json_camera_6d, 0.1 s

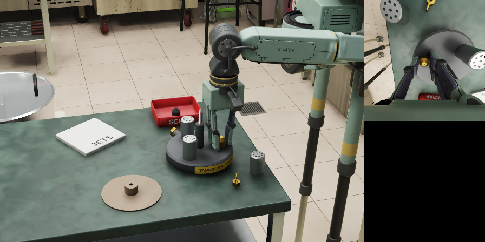R 94 41 1450, 0 87 49, -94 17 -30, 25. Base. Camera 803, 0 -87 -49
{"arm": {"position": [0.094, 0.041, 1.450], "rotation": [0.345, 0.462, -0.817, -0.939, 0.166, -0.303], "gripper": 0.025}, "base": [0.000, 0.000, 0.000]}

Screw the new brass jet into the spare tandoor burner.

{"arm": {"position": [0.094, 0.041, 1.450], "rotation": [0.344, 0.462, -0.817, -0.939, 0.165, -0.302], "gripper": 0.020}, "base": [0.000, 0.000, 0.000]}
